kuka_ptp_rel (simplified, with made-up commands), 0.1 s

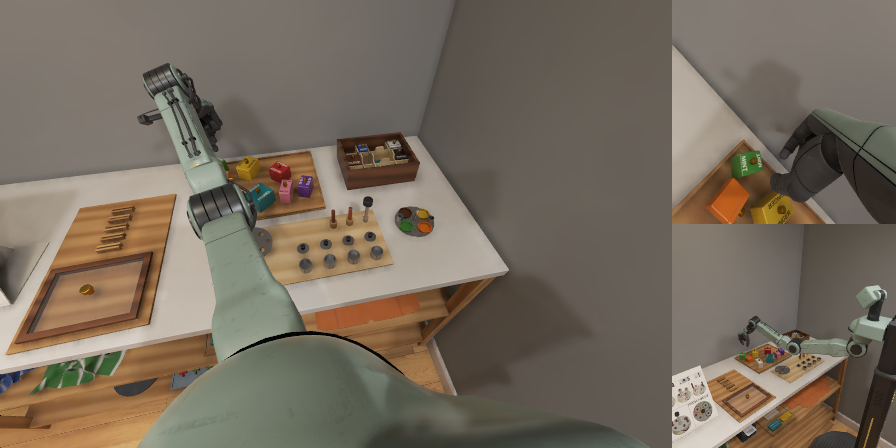R joints -11 69 46 -15 -80 6, 910 111 139, 1 -17 -98, 100 -1 1, 14, tips 19 33 149, 21 80 151, 8 53 90, -13 48 80. Torso joints 471. Base. Head -19 52. Camera 102 -25 624, 59 -20 -78, -33 -95 0

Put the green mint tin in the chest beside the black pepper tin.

PTP_REL {A1 -0.67, A2 -0.12, A3 0.28, A4 -0.19, A5 -0.15, A6 0.18}
SET_base({forward 1.4, left 0.0, turn_left -0.31})
